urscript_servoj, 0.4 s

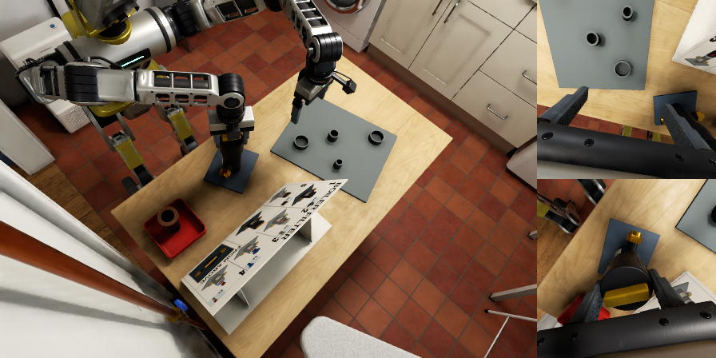R joints 126 -12 -119 60 -40 82 86, 447 95 1020, 0 0 -100, 46 89 0, 65. L joints 128 41 -117 68 -64 100 -148, 510 314 1076, 0 1 -100, 17 -99 -1, 110. Torso joints 336. Base. Camera 855 -196 1819, -29 34 -90, 63 77 9
servoj([2.2065, -0.2096, -2.0754, 1.0421, -0.7062, 1.4370, 1.4991]) # right
rq_move(104) # right
servoj([2.2323, 0.7150, -2.0490, 1.1884, -1.1222, 1.7414, -2.5810]) # left
rq_move(1) # left
set_torso([0.336])
set_base([0.000, 0.000, 0.0000])

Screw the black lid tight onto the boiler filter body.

servoj([2.2381, -0.2274, -2.1401, 1.0511, -0.6335, 1.4007, 2.3685]) # right
rq_move(146) # right
servoj([2.2314, 0.7141, -2.0491, 1.1869, -1.1222, 1.7411, -2.5817]) # left
